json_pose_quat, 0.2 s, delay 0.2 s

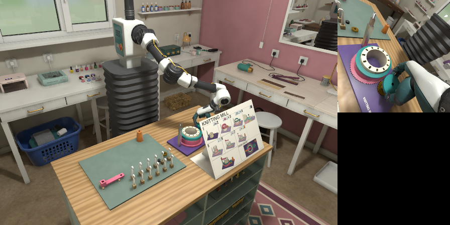R 154 -602 886, 1 0 -100, -66 75 0, 51, tips 15 12 124, 24 78 125, 7 78 125, -10 42 56, -22 42 51. Base. Camera -675 -1507 1672, 47 72 -51, 85 -53 2
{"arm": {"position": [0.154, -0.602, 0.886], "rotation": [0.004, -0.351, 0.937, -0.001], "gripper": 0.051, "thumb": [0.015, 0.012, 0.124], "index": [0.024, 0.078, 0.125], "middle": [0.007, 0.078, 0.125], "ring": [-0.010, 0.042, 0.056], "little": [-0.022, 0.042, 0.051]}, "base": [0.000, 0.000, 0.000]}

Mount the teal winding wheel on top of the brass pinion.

{"arm": {"position": [0.154, -0.602, 0.882], "rotation": [0.005, -0.342, 0.940, -0.001], "gripper": 0.037, "thumb": [0.017, 0.035, 0.120], "index": [0.022, 0.066, 0.123], "middle": [0.006, 0.067, 0.122], "ring": [-0.011, 0.043, 0.056], "little": [-0.021, 0.042, 0.051]}}
